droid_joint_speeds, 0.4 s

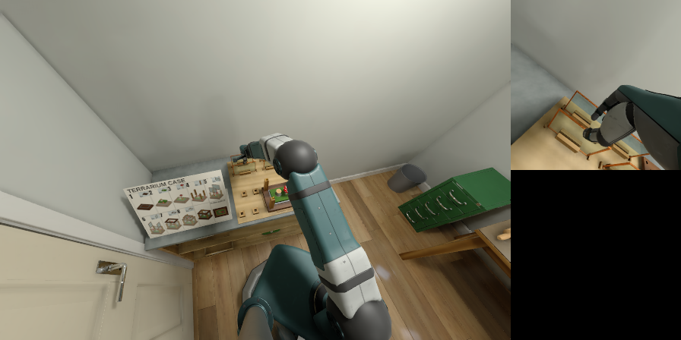R joints -50 60 79 4 10, 487 544 987, -7 8 -99, 74 68 0, 10, tips 15 29 125, 15 65 125, 7 44 74. Torso joints 816. Base. Head 28 56. Camera 3 207 1756, 49 27 -83, 48 -88 0

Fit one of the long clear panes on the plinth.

[0.00, 0.06, -0.03, -0.02, 0.00, 0.90, 0.000, 0.000, 0.000, 0.000, 0.000, 0.000, 0.000, 0.000, 0.000, 0.000, 0.000, 0.000, 0.000, 0.00, 0.00]
